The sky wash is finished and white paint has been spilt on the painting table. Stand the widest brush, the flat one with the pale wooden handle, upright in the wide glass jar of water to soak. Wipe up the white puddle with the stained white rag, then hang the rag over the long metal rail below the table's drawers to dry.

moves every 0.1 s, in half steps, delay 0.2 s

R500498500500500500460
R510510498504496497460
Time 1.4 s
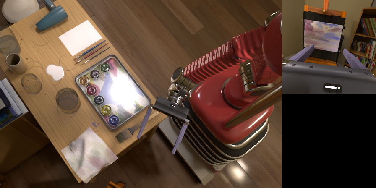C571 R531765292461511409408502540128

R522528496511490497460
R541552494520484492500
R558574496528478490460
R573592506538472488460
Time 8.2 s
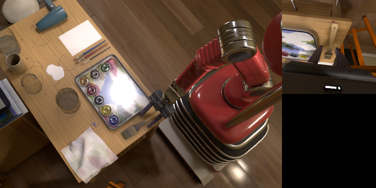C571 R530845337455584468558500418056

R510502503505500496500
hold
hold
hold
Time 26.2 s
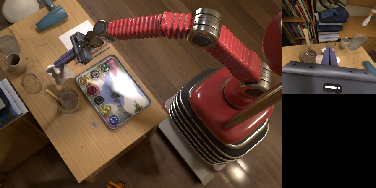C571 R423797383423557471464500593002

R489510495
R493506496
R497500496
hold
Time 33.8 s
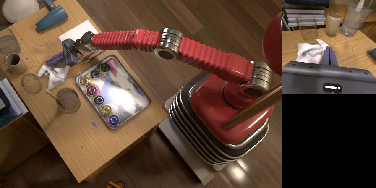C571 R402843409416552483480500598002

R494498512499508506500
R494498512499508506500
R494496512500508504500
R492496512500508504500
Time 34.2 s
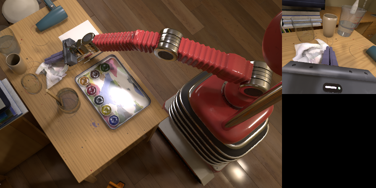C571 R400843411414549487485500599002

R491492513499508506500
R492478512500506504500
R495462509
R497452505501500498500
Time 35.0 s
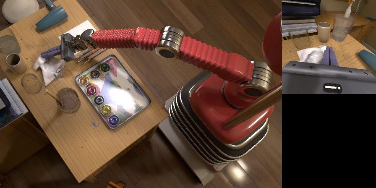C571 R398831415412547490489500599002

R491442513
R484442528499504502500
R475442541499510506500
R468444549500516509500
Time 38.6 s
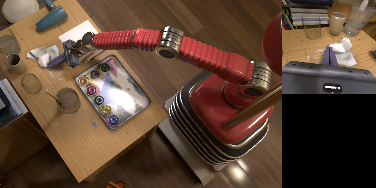C571 R406843404419555479475500597002

R515498479500496500500
R515498479500496500500
R515498479
R515498479501496498500
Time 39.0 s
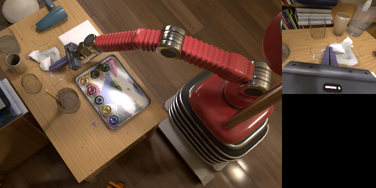C571 R409843399420556477472500596002

R515498479
R515498479500496500500
R514496478500496500500
R514496478499496497500
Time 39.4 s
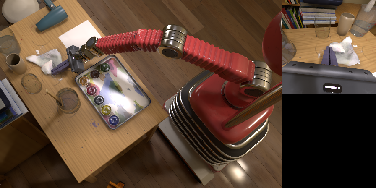C571 R412843395421556475470500595002

R515500479499496497500
R515498479
R515498479500496500500
R514494478
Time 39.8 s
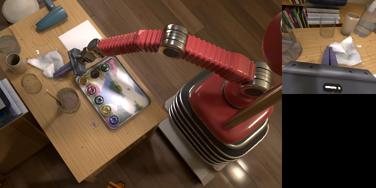C571 R415843390422557473468500595002

R510482485
R507466490501498498500
R505456496
R504454497
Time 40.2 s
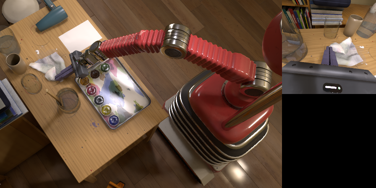C571 R417839387423557472466500594002

R501452498
R501452498
R501452498
R501452498
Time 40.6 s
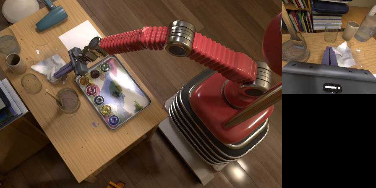C571 R417830386423558472466500594002

R502446496
R502436496
R504426497500498500500
R504418500
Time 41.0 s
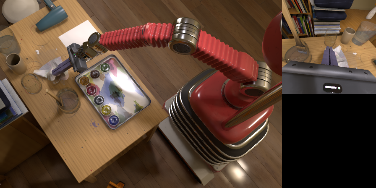C571 R418818386423558472466500594002

R512416511500500500500
R522422527500504500500
R541444552500508500500
R557466574498512499500
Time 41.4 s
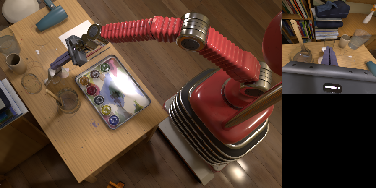C571 R420801389423557473467500594002

R565478585498514499500
R565480587500514500500
R565480587500514500500
R567482588501514498500
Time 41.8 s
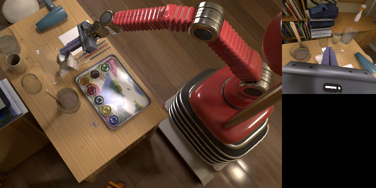C571 R433795406420557480476500597002

R567482588501512498500
R565482585501512498500
R557484577500512500500
R550486566500512500500
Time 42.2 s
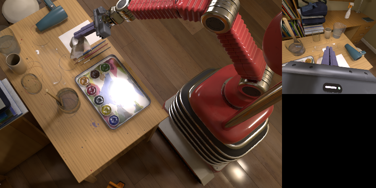C571 R448792425419557488485500599002

R537490546501508498500
R522490527501506498500
R512494515
R505496507
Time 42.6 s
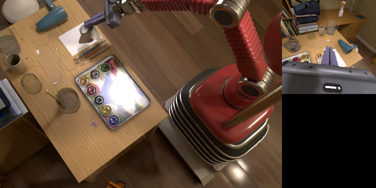C571 R456790436419558493492500600002

hold
R500498500
hold
hold
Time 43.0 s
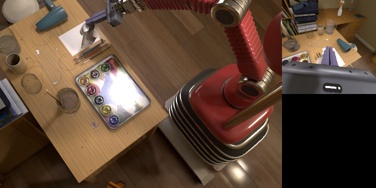C571 R457790437419558493492500600002

hold
hold
R500498500502502501500
hold
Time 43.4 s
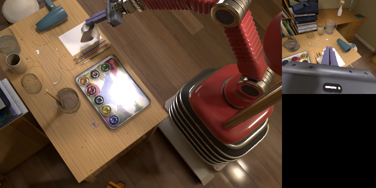C571 R457790437419558493492500600002

R501496498
hold
hold
hold
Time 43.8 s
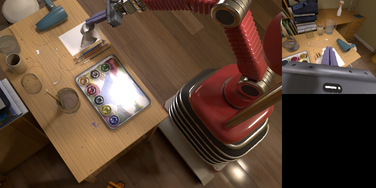C571 R457790437418558494493500600002

hold
hold
hold
hold
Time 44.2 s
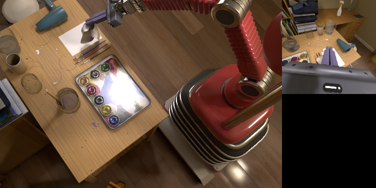C571 R457790437418558494493500600002

hold
hold
hold
hold
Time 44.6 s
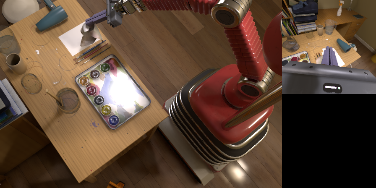C571 R457790437418558494493500600002

hold
hold
hold
hold
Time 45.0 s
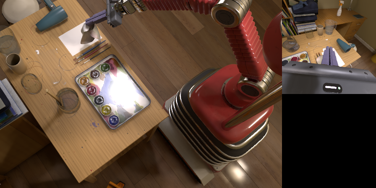C571 R457790437418558494493500600002

hold
hold
hold
hold
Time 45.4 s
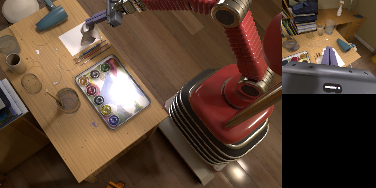C571 R457790437418558494493500600002

hold
hold
hold
hold
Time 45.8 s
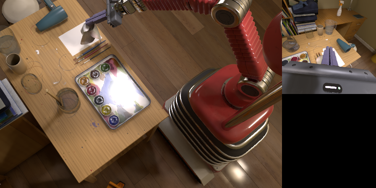C571 R457790437418558494493500600002

hold
hold
hold
hold
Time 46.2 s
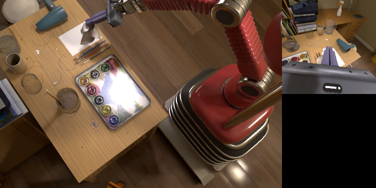C571 R457790437418558494493500600002

hold
hold
hold
hold
